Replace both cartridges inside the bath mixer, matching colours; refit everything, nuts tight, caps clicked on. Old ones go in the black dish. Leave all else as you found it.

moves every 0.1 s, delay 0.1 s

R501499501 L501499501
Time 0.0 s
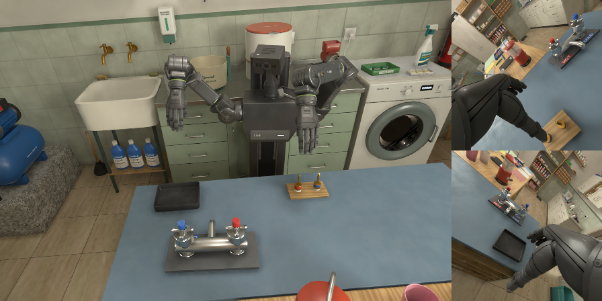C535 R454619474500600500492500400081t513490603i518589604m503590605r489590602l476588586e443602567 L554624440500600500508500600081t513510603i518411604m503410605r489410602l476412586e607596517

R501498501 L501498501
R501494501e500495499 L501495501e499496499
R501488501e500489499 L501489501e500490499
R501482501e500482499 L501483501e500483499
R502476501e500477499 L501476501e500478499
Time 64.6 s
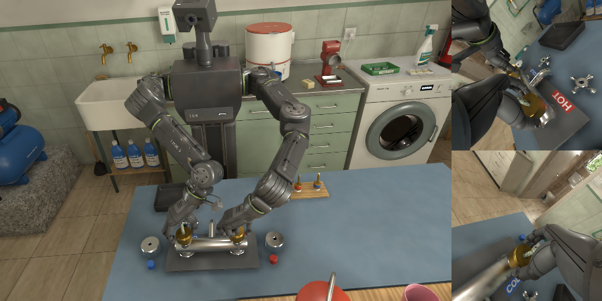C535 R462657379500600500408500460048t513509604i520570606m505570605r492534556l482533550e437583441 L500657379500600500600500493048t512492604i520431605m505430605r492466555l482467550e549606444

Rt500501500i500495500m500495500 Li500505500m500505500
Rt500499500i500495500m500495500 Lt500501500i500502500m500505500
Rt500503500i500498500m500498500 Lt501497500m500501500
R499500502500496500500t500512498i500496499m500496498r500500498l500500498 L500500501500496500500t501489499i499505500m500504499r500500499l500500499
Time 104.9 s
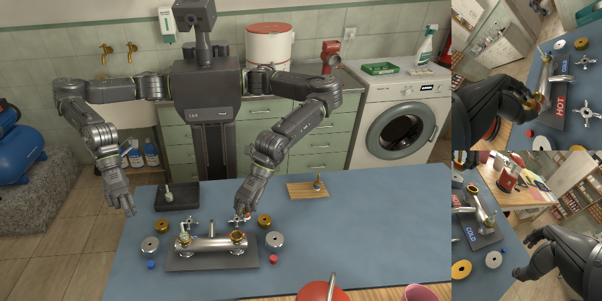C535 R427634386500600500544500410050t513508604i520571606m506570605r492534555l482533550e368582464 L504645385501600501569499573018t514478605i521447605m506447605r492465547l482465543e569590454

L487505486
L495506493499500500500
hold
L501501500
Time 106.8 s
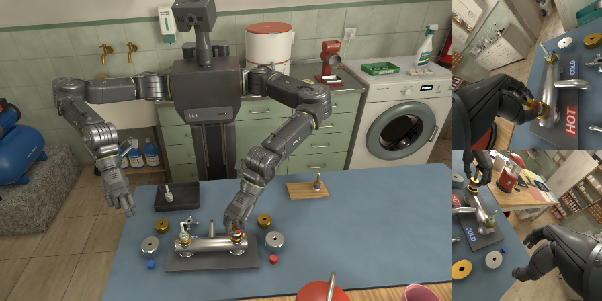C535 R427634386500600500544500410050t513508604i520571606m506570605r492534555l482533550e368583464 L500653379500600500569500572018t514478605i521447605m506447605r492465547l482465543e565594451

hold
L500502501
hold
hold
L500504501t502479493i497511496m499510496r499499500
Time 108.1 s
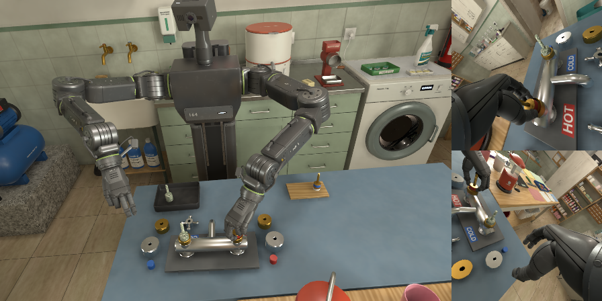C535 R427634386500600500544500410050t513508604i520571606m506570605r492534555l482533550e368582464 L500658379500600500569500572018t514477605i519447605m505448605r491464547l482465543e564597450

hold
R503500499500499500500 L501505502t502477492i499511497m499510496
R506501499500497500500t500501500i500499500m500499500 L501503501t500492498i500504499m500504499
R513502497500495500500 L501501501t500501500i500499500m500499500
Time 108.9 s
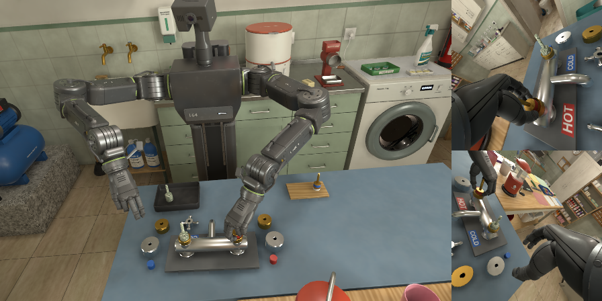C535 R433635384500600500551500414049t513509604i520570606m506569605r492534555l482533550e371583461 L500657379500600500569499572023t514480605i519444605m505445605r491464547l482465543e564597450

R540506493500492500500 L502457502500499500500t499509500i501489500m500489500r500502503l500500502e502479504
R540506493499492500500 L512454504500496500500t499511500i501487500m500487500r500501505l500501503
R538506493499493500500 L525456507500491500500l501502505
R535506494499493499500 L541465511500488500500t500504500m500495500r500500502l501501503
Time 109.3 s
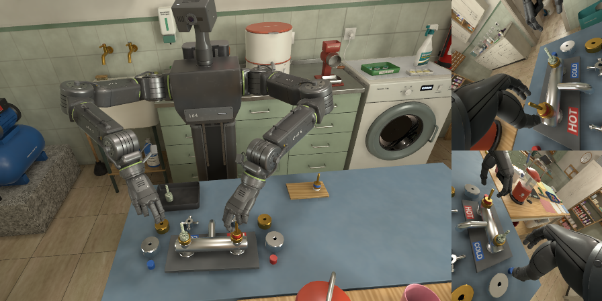C535 R446637382500600500559500419049t513509604i520570606m506569605r492534555l482533550e379582454 L502644380500600500568500574045t513490605i520432605m505433605r491466551l481466545e566591452

R532506495500493499500 L554473514500487500500r500500502l500500502
R529504496500493500500 L561482515500487500500l500500501e538492531
R524504497500492500500 L561489515500487500500r500500502l500500501e536495532
R520502497499492500500 L553493514500486500500
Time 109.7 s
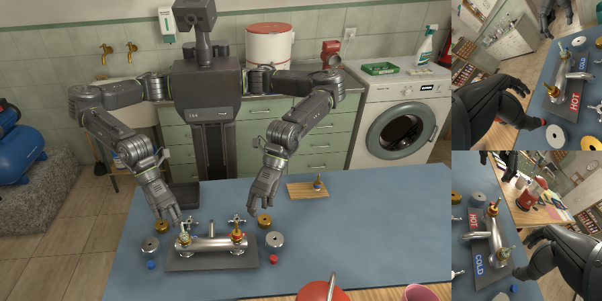C535 R457639380500600500565500424049t513509604i520570606m506569605r492534555l482533550e387584449 L519635384500600500556500583050t513492605i520430605m505430605r491466553l482466548e577586461

R515503498499493500500 L544496512500486500500r500500502l500500501
R510502499500494500500 L531497508501489500500
R506501500500496500500 L520498505501492500500
L510499503
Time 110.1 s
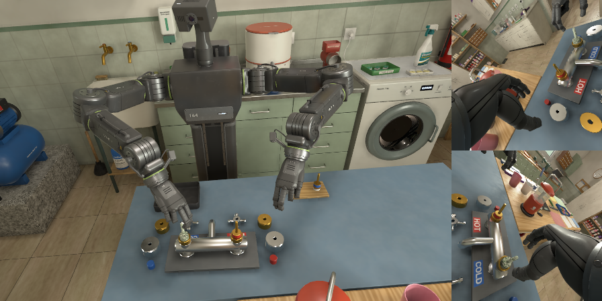C535 R462640379499600500571500430049t513509604i520570606m506569605r492534555l482533550e392586446 L534634388499600500542500591050t513492605i520430605m505430605r491466555l481466549e587585471

L504500502500498499500
hold
hold
R500499501
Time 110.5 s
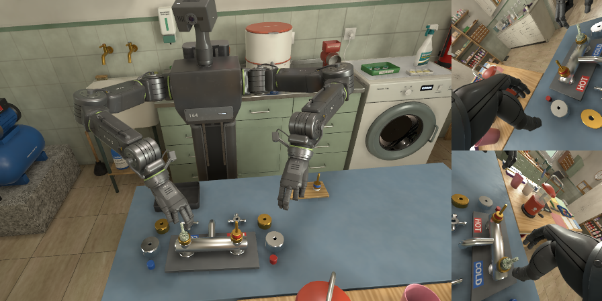C535 R463641379499600500572500430049t513509604i520570606m506569605r492534555l482533550e392586446 L535634388500600500541500591050t513492605i520430605m505430605r491466555l481466549e587585471

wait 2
L499499501
L498499501
hold
L498499501
hold
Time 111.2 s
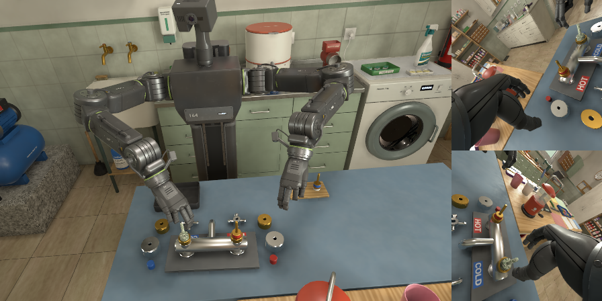C535 R463640379499600500572500430049t513509604i520570606m506569605r492534555l482533550e392586446 L535634388500600500541500591050t513492605i520430605m505430605r491466555l481466549e587585471

hold
L499499502
hold
R499502501t500505500i500495500m500495500
R499508501
R499518501t500505500i500495500m500495500
R499530501t499504500i500494500m500495500
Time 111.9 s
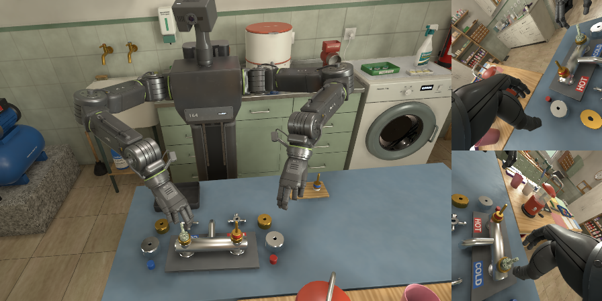C535 R463641379499600500572500430042t513512604i520566606m506566605r492534555l482533550e392587446 L535634388500600500541500591050t513492605i520430605m505430605r491466555l481466549e587585471

R499536502500499499500t499504500i500494500m500495500e503516496
R499536502t500504500i500494500m500495500
R500528502t500504500i500494500m500495500
R500520501t500504500i500494500m500495500
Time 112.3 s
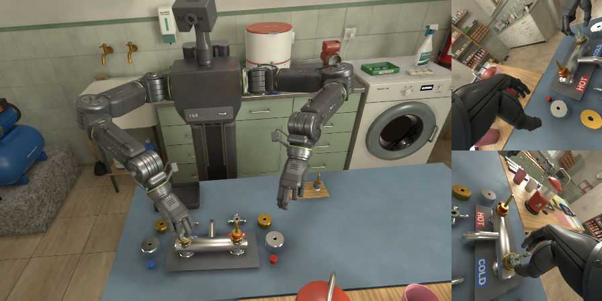C535 R462652379500600500572500431031t512517605i520559606m506560605r492534555l482533550e392591445 L535634388500600500541500591050t513492605i520430605m505430605r491466555l481466549e587585471

R500511501t500504500i500494500m500495500
R499506501t500505500i500494500m500495500
Rt500499500i500497500m500495500
Rt500502499i499497499m500499499
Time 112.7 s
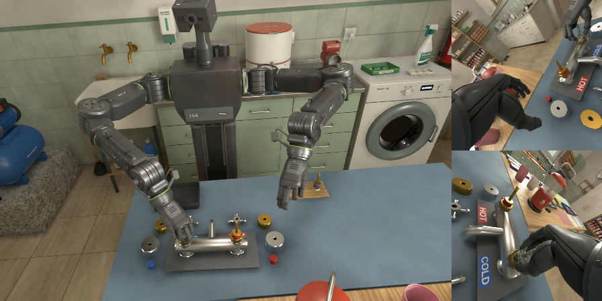C535 R462657379500600500572500431021t512520605i521553606m506554606r492534555l482533550e393594444 L535634388500600500541500591050t513492605i520430605m505430605r491466555l481466549e587585471

Rt501513497i498492498m499495498r500500499l500500499
Rt502524493i498488496m499491496r500500498l500500498
Rt503530489i497485494m499487494r500500497l501500498
Rl501500498
Rt504529489i497483493m500487494r500500498l501500498
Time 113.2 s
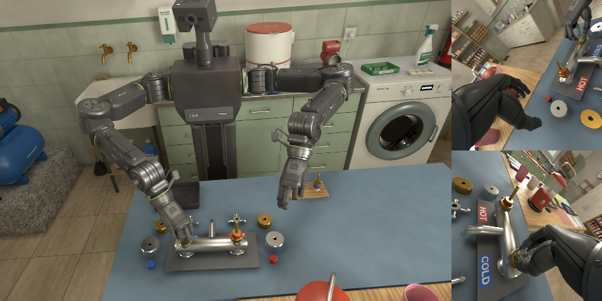C535 R462658379500600500572500431018t512522604i520552606m505552605r492534552l482533548e393594444 L535634388500600500541500591050t513492605i520430605m505430605r491466555l481466549e587585471

Rr500500498
Rr500500498l500500498
hold
R500498502r500500498l500500498
R500497502
R500491502
R500484502r500501499l500501499
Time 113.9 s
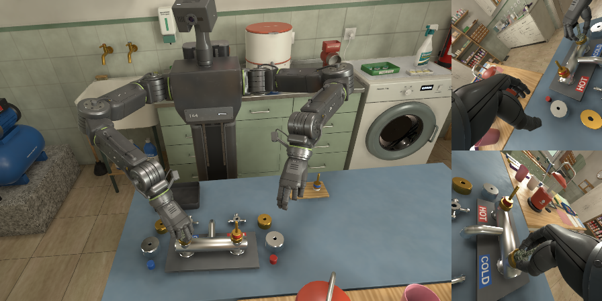C535 R462657379500600500572500431017t512522604i522551606m506552605r492533549l482533545e393594444 L535634388500600500541500591050t513492605i520430605m505430605r491466555l481466549e587585471

R500474504
R499466507
R498468519t505529489r499501499l500501499
R495477535500499500500e480481514
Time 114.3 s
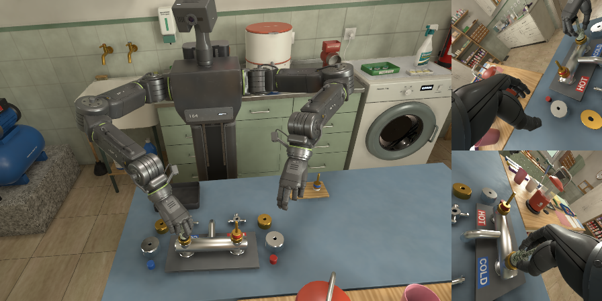C535 R462649380500600500572500431017t512522604i522551606m506552605r492534548l482534544e390590446 L535634388500600500541500591050t513492605i520430605m505430605r491466555l481466549e587585471

R494491551500498500500e473482519
R492501563500497500500e469486522
R492508569r500501499e467492524
R491512571501497500500e470498523
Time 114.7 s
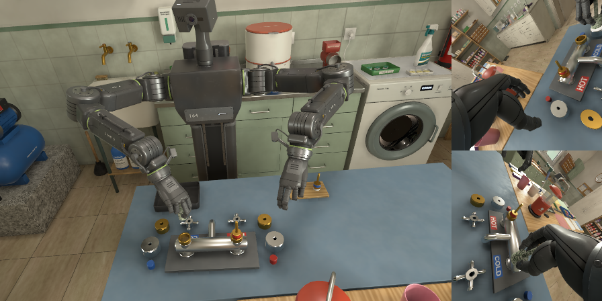C535 R460646396500600499574499432017t512522604i522551606m506552605r491535548l482535543e380584453 L535634388500600500541500591050t513492605i520430605m505430605r491466555l481466549e587585471

R492515570
R492518569501497500500
R493520566
R493521561501497500500
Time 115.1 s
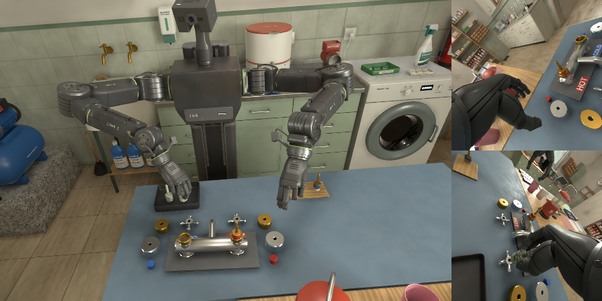C535 R457651418500600499575499434017t512522604i522551606m506552605r491536547l482535543e371586460 L535634388500600500541500591050t513492605i520430605m505430605r491466555l481466549e587585471

R494521551501497500500
R496520540
R497518527501498500500t506529489i495483493e494510504
R499514516
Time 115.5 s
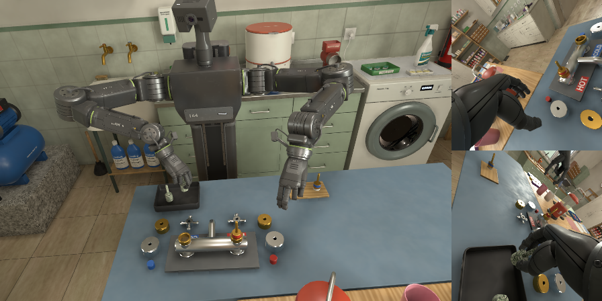C535 R455658434501600499577499436017t512522605i522551606m506552605r491536547l482535543e366592464 L535634388500600500541500591050t513492605i520430605m505430605r491466555l481466549e587585471

R499510508
hold
hold
R500500501
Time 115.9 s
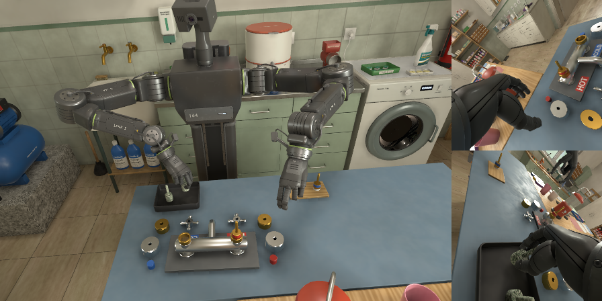C535 R455661437501600500578499437017t514522605i522551606m506552605r491536547l482535543e366593464 L535634388500600500541500591050t513492605i520430605m505430605r491466555l481466549e587585471

hold
hold
R499505501
R497511501
R497519501
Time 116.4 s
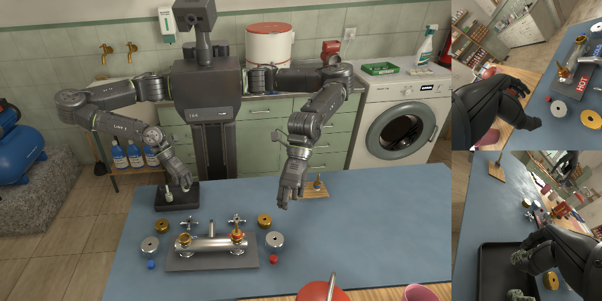C535 R455662437500600500578500437017t514522605i522551606m506551605r491536547l482535543e366593463 L535634388500600500541500591050t513492605i520430605m505430605r491466555l481466549e587585471

R498524501
R499524501
R500519501
R500513501
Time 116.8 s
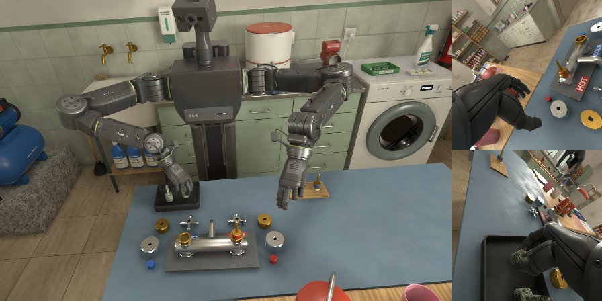C535 R454670437500600500578500437017t514522605i522551606m506551605r491536547l482535543e366598463 L535634388500600500541500591050t513492605i520430605m505430605r491466555l481466549e587585471

R500508501t503529488
hold
hold
hold
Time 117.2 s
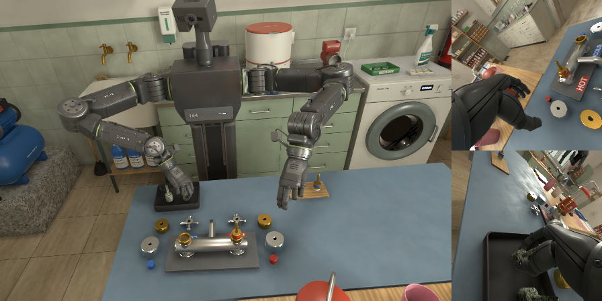C535 R454673437501600500578499437017t514522605i522551606m506552605r491536547l482535543e367601462 L535634388500600500541500591050t513492605i520430605m505430605r491466555l481466549e587585471

R500501501t501515496i497491497m499494498 L502500504t500498500i500501500m500501500l501501501
Rt500500501i500499500m500499500 L505501508t500491500i500504500m500504500r500500499l501501499
Rt500499500i500501500m500501500 L512503516500501500500t500497500i500502500m500502500r500501500l501500500
R499499501t500499500i500502500m501502500 L518505524t500501500i500499500m500499500
R499493501t500499500i500502500m500503500 L523508532500502500500m500498500r500500501l500500501
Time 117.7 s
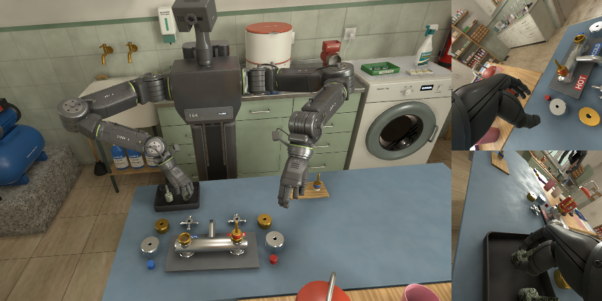C535 R454673437501600500578499437021t513519605i522552606m506552605r491536547l482535543e367601462 L536635390500600500541500591042t513487605i520433605m505432605r491466555l482467549e589586473

R499485500t500498500i500502500m500503500 L527509538
R497474496500502501500t500494499i500510499m500508500r500500502l500499502 L530510542500502500500e524512540
R493465489500504501500t500490499i499514499m500513500r500499503l501498503 L531510543e523513544
R486460476500507500500t500490500i499514500m500514500r500499506l500498504e495472510 L531511543500502500500
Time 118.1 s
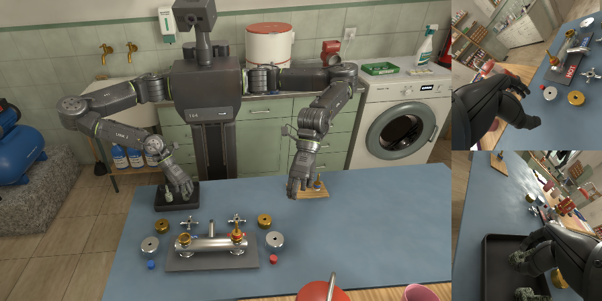C535 R454668436500600500577500436032t513515605i522560606m506559605r491536548l482534544e366596464 L546638403500600499543500590047t513490605i520430605m505430605r491466556l482467550e599590489

R480459464500509500500t499494500i499508500r500499505e495472511 L531512542
R475462455500510500500i499503500r500500503e495474511 L531512542501502500500
R473464451500511500500r500500502l501500501 L530513542
R471467450500511500500l501500501 L530513542501502500500
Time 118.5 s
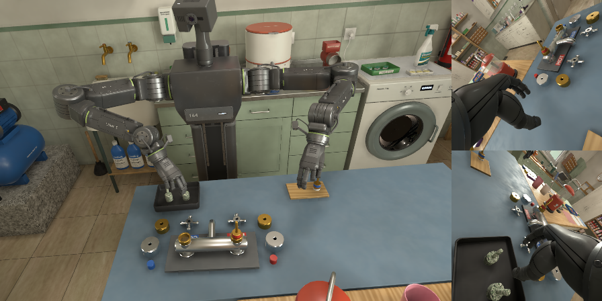C535 R449656426500600500572500430050t513508605i521570606m506571605r492534553l481533547e364589467 L555642415500600499544501590047t513490605i520430605m505430605r491466556l482467550e603595501

R471468449499511500500l501500501 L530514542
R470470448499511500500r500500501l500500501 L530514541
R471471448499511500500l500500502 L528515539501502500500
R472474450500511501500e509491492 L525516535
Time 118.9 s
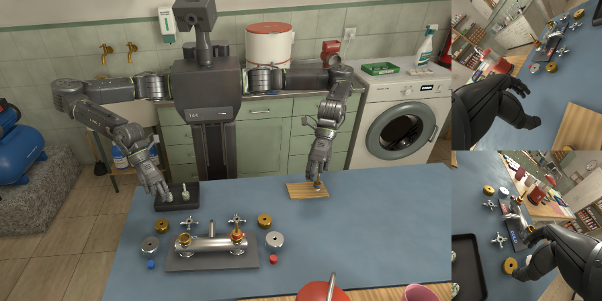C535 R438644407500600500561500421051t512508604i520570605m506571605r492534555l482533549e364585468 L566647431500600499546501589047t513490605i520430605m505430605r491466556l482467550e605605522

R474476454500511501500r500499501e510491491 L521516530
R477480461499511501500e510491491 L517515523500501500500
R481484468499510500500 L512513518500502500500
R486489478499508500500 L507511512
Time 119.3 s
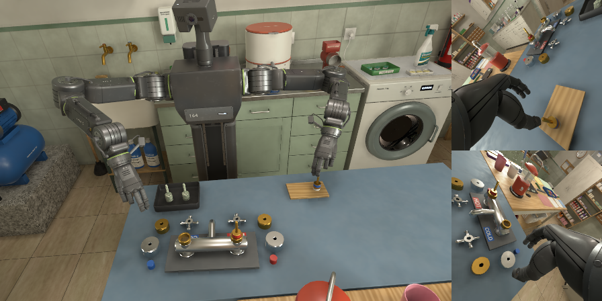C535 R430636391500600501551500414051t512508604i520570605m506571605r492534556l482533550e367582465 L573652440500600500547501588047t513490605i520430605m505430605r491466556l482467550e604609533

R491493485500506500500 L504508507
R495496493
R498498497499502500500
L500500501
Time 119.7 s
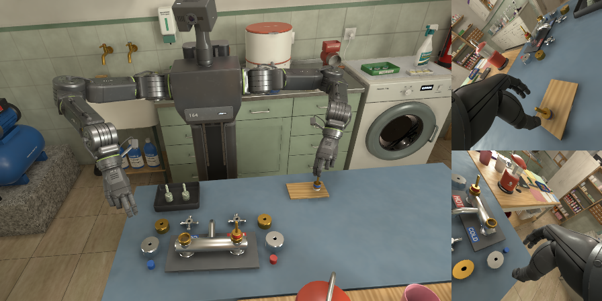C535 R427634386500600501545501411051t512508604i520570605m506571605r492533556l482533550e369581464 L574655443500600500548500587047t513490605i520430605m505430605r491466556l482467550e603609535

hold
hold
hold
hold
L499505501t500495500i500505500m500505500
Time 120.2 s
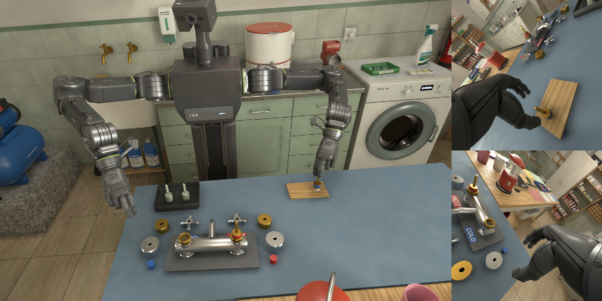C535 R427634386500600500544500410051t512508604i520570605m506571605r492533556l482533550e368581464 L574655443500600500548500588047t513490605i520430605m505430605r491466556l482467550e603609535

L499512501e500503498
L499524501t500495500i500505500m500505500
L500532501t500496500i500505500m500505500
L500534501t500495500i500505500m500505500
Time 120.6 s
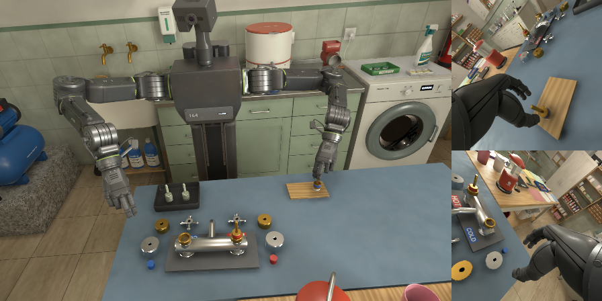C535 R427634386500600500544500410051t512508604i520570605m506571605r492533556l482533550e368582464 L574662443500600500548500588036t513485605i520437605m505437605r491466556l482467550e603610534

L500531501i500505500m500505500
L499523501t500495500i500505500m500505500
L499516501t500495500i500505500m500505500
Lt500494500i500505500m500505500
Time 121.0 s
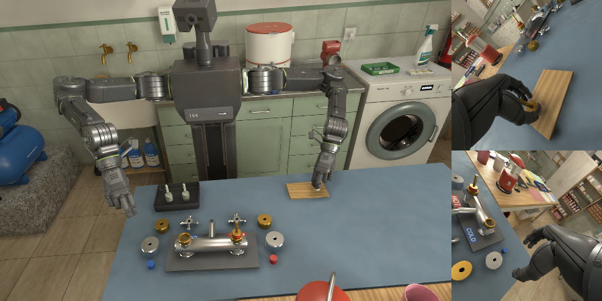C535 R427634386500600500544500410051t512508604i520570605m506571605r492533556l482533550e368582464 L574670443500600500548500587025t513480605i520442605m505442605r491466556l482467550e604609533

L499503501t500499499i500505500m500505500
Lt500498499i500502500m500501500
Lt500492498i500503499m500502499r500500499l500500499
L500500501t501485496i499505498m500504498r500500497l500500498
Lt502481495i499507498m500507497l501500498
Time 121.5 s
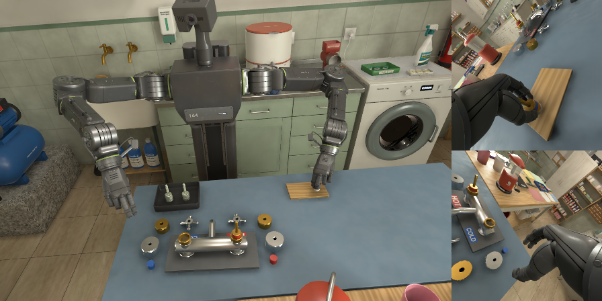C535 R427634386500600500544500410051t512508604i520570605m506571605r492533556l482533550e368582464 L574672443500600500548500588020t513478604i520446605m505445605r491466555l482467550e604609532

Lt502483495i499508498l501500498
Lm499508497r500500498l501499498
L499496500r500500498
L498490500i498508497r500500498l500500498
L489483495500501500500
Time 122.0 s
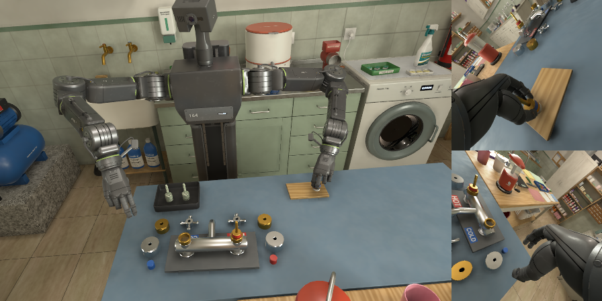C535 R427634386500600500544500410051t512508604i520570605m506571605r492533556l482533550e368582464 L574671442500600500548500588018t513476604i520446606m505445605r492466552l482466547e604609532

L475477488500502500500r500500498l500500498
L459474479500503499500
L448475473500504500500r500499498l500499498
L442477469500504500500
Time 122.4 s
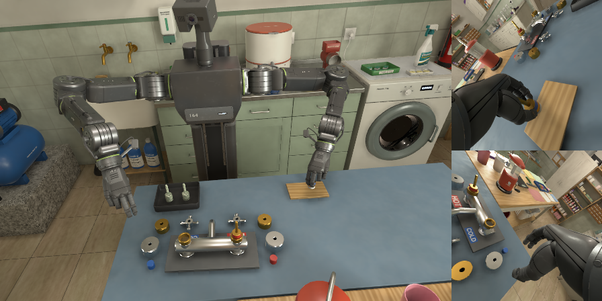C535 R427634386500600500544500410051t512508604i520570605m506571605r492533556l482533550e368582464 L566664438500600500550500586018t513476604i520445605m504446605r492466550l482466545e605607527

L440480468500504500500
L439482468499504500500t501484495r500499499l500499499
L438483469499504500500
L438484469499504501500e480478433
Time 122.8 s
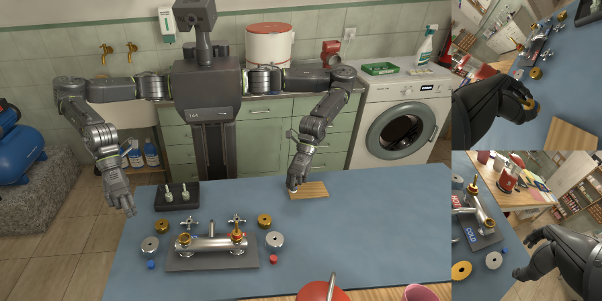C535 R427634386500600500544500410051t512508604i520570605m506571605r492533556l482533550e368582464 L547658427501600500554499584018t513476604i520445605m504446605r492465548l482465543e604600507

L438485468500503501500e473478432
L438485467500503501500r500499499e467479434
L438486467499503500500e462482437
L438486468499504500500e459485442
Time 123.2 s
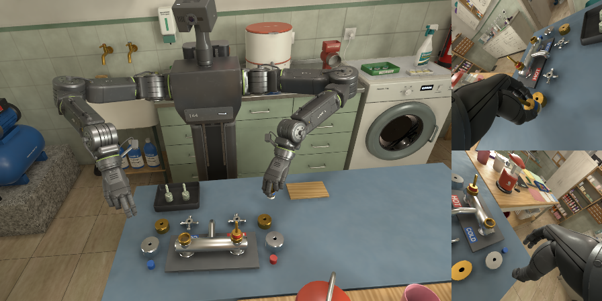C535 R427634386500600500544500410051t512508604i520570605m506571605r492533556l482533550e368582464 L526653415500600501557499582018t513476604i520445605m504446605r492464547l482465543e597593484

L438487468499504500500e455487446
L439488468499504501500e451489450
L439488467499504501500
L439488467499504501500
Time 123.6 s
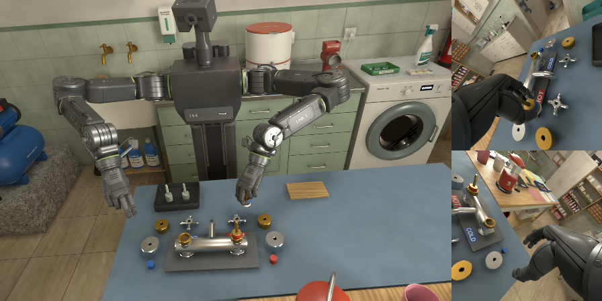C535 R427634386500600500544500410051t512508604i520570605m506571605r492533556l482533550e368582464 L506649404501600501561499579018t513476604i520445605m504446605r492464547l482465543e583588465

L438489467499504500500
L438490467499503500500
L439492467499503500500
L441493468499503501500e439506475
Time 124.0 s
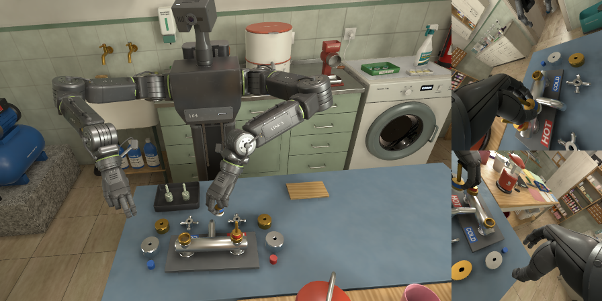C535 R427634386500600500544500410051t512508604i520570605m506571605r492533556l482533550e368582464 L485646392501600501565499576018t513476604i520445605m504446605r492464547l482465543e564587452

L446495470499504501500t500484496e439508479
L454497474499504501500
L463500479499504501500
L474502485
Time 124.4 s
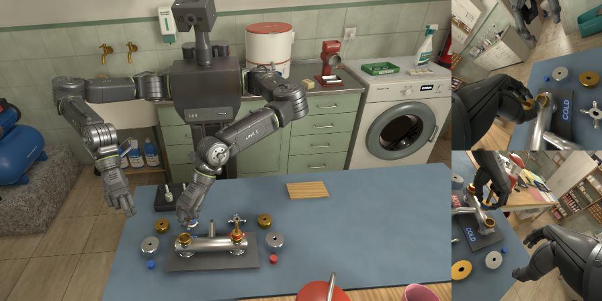C535 R427634386500600500544500410051t512508604i520570605m506571605r492533556l482533550e368581464 L465645382500600501568499573018t512476605i519446605m504446605r492464547l482465543e541590443

L486505491499502500500
L494504495
hold
L501501500
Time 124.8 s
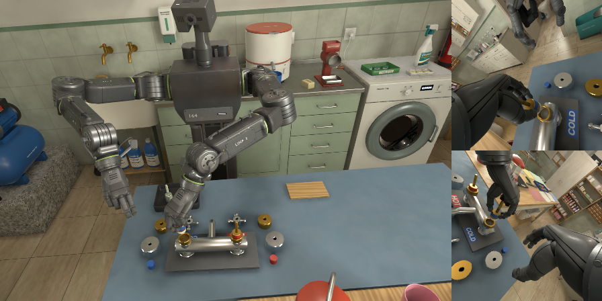C535 R427634386500600500544500410051t512508604i520570605m506571605r492533556l482533550e368581464 L461646379500600501570499572018t512476605i519446605m504446605r492464547l482465543e536593442

hold
L502500501499500500500
hold
hold
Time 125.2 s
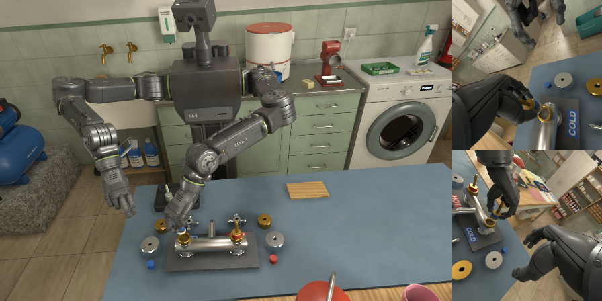C535 R427634386500600500544500410051t512508604i520570605m506571605r492533556l482533550e368581464 L461647379501600500570500572018t512476605i519446605m504446605r492464547l482465543e536593442

L502505502
L503512503
L504518503
L503519502
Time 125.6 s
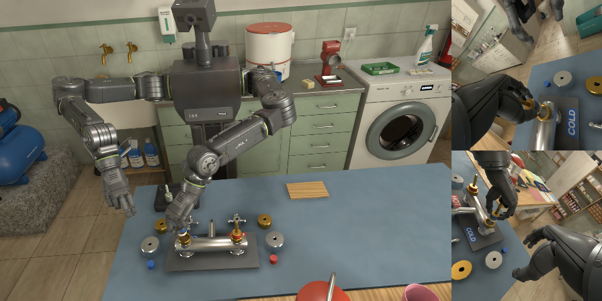C535 R427634386501600500544500410051t512508604i520570605m506571605r492533556l482533550e368581464 L462649379501600500570500572018t512476605i519446605m504446605r492464547l482465543e536594442

L502516502
L501511502
L501505502
hold
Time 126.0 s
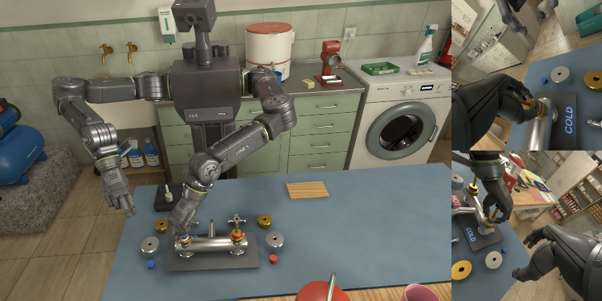C535 R427634386500600500544500410051t512508604i520570605m506571605r492533556l482533550e368581464 L462655379500600500570500572018t512477605i519446605m504446605r492464547l482465543e536597442

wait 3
L501504501t502477491i499512496m500512495
L501508501t503472488i498514495m500514493
L501511501t503471488i498515495
L501515501i498515495m500514494
